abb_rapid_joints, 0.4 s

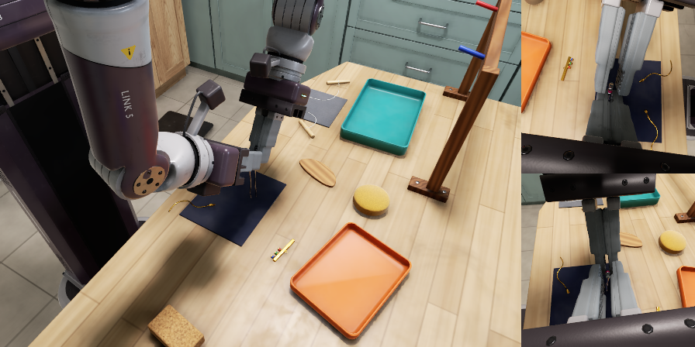R joints -13 69 14 103 -66 -57 158, 386 62 124, 9 81 -58, 98 3 20, 13. L joints 5 56 24 104 -82 -36 162, 387 89 113, 8 -58 -81, -99 2 -11, 4. Torso joints 865. Camera 637 -279 531, -39 58 -72, 83 56 0
T_ROB_R: MoveAbsJ [-12.9,69.3,14.3,103.5,-66.0,-57.3,157.7], vmax, fine, tool0;
T_ROB_R: g_MoveTo 12.8;
T_ROB_L: MoveAbsJ [5.3,56.1,24.4,103.6,-81.7,-36.1,161.7], vmax, fine, tool0;
T_ROB_L: g_MoveTo 4.1;
Set_torso [864.7];

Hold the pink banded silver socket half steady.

T_ROB_L: MoveAbsJ [5.2,56.1,24.4,103.6,-81.6,-36.1,161.7], vmax, fine, tool0;
T_ROB_L: g_MoveTo 0.0;
